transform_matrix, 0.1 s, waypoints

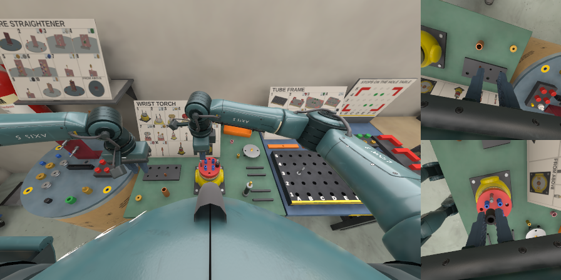R 409 28 224, 0 -1 -100, 100 5 0, 17. L 346 237 222, 1 0 -100, -7 100 0, 24. Base. Head 0 49. Camera 108 0 645, 66 0 -75, 0 -100 0
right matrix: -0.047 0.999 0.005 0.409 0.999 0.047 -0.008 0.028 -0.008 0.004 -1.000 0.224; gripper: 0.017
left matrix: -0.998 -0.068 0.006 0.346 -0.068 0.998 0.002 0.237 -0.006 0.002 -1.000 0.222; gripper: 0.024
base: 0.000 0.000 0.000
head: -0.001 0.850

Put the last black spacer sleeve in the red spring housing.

right matrix: -0.020 1.000 0.010 0.413 1.000 0.020 -0.007 0.037 -0.008 0.010 -1.000 0.220; gripper: 0.000
left matrix: -0.998 -0.070 0.005 0.346 -0.070 0.998 0.002 0.237 -0.005 0.002 -1.000 0.222
head: -0.002 0.849
